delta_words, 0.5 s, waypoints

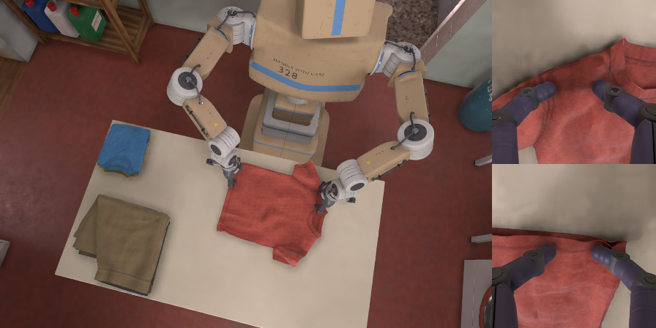R -32 1244 311, 14 99 -3, 24 0 97, 35, tips 0 -26 146, 0 25 147. L 280 1244 220, -13 99 3, -24 0 -97, 35, tips 0 26 146, 0 -26 146. Base. Camera 1263, 0 96 27, 100 0 0

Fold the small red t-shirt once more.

R down 5 away 1 close 1t500500500i500500500 L left 1 down 5 away 1t500500500i500500500
